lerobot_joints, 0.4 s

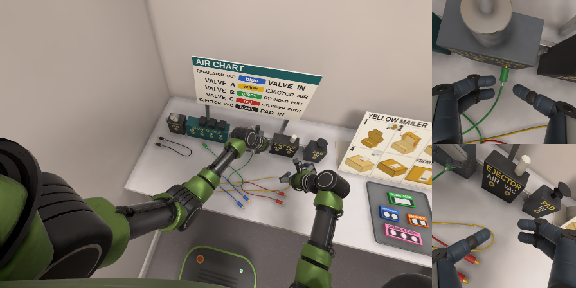R joints 10 -7 108 35 -89 36, 540 -223 116, 70 0 -72, 40 -83 40, 40, tips 0 -29 130, 12 28 131, -12 28 131. L joints -24 20 70 30 -55 103, 638 -43 68, 38 5 -93, 12 -99 0, 25, tips 0 22 129, 12 -20 130, -12 -21 131. Torso joints 761. Base. Camera 101 16 904, 52 13 -84, 24 -97 0
{"right_j1.pos": 10.2, "right_j2.pos": -6.9, "right_j3.pos": 107.9, "right_j4.pos": 34.6, "right_j5.pos": -88.7, "right_j6.pos": 35.8, "right_grip.pos": 32, "right_thumb_x.pos": 0.0, "right_thumb_y.pos": -28.9, "right_thumb_z.pos": 129.8, "right_index_x.pos": 11.5, "right_index_y.pos": 28.5, "right_index_z.pos": 130.7, "right_middle_x.pos": -11.5, "right_middle_y.pos": 28.5, "right_middle_z.pos": 130.7, "left_j1.pos": -23.7, "left_j2.pos": 20.0, "left_j3.pos": 69.9, "left_j4.pos": 29.8, "left_j5.pos": -54.5, "left_j6.pos": 102.6, "left_grip.pos": 20, "left_thumb_x.pos": 0.0, "left_thumb_y.pos": 21.9, "left_thumb_z.pos": 129.3, "left_index_x.pos": 11.5, "left_index_y.pos": -20.2, "left_index_z.pos": 130.3, "left_middle_x.pos": -11.5, "left_middle_y.pos": -20.9, "left_middle_z.pos": 130.9, "t1.pos": 761.5, "forward.pos": 0.0, "left.pos": 0.0, "turn_left.pos": 0.0}

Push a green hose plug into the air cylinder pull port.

{"right_j1.pos": 10.2, "right_j2.pos": -6.9, "right_j3.pos": 107.9, "right_j4.pos": 34.6, "right_j5.pos": -88.7, "right_j6.pos": 35.8, "right_grip.pos": 32, "right_thumb_x.pos": 0.0, "right_thumb_y.pos": -28.7, "right_thumb_z.pos": 129.7, "right_index_x.pos": 11.5, "right_index_y.pos": 28.4, "right_index_z.pos": 130.6, "right_middle_x.pos": -11.5, "right_middle_y.pos": 28.4, "right_middle_z.pos": 130.6, "left_j1.pos": -22.9, "left_j2.pos": 23.4, "left_j3.pos": 60.6, "left_j4.pos": 33.1, "left_j5.pos": -50.5, "left_j6.pos": 98.3, "left_grip.pos": 8, "left_thumb_x.pos": 0.0, "left_thumb_y.pos": 13.2, "left_thumb_z.pos": 129.4, "left_index_x.pos": 11.5, "left_index_y.pos": -11.7, "left_index_z.pos": 130.3, "left_middle_x.pos": -11.5, "left_middle_y.pos": -12.3, "left_middle_z.pos": 130.4, "t1.pos": 761.5, "forward.pos": 0.0, "left.pos": 0.0, "turn_left.pos": 0.0}
